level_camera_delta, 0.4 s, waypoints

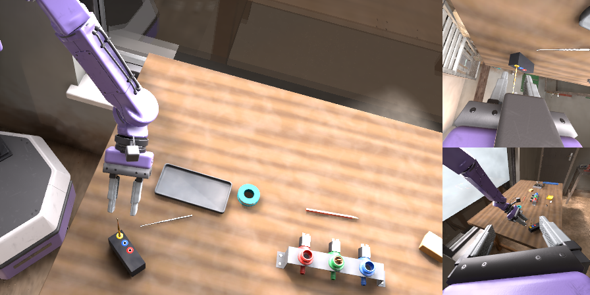R -371 772 480, 94 31 17, 22 -14 -97, 94. L -95 1020 478, -8 64 -76, 99 0 -11, 36. Camera 1102, 9 84 53, 99 -11 0

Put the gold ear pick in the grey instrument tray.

R500500500 L497518470500500500500
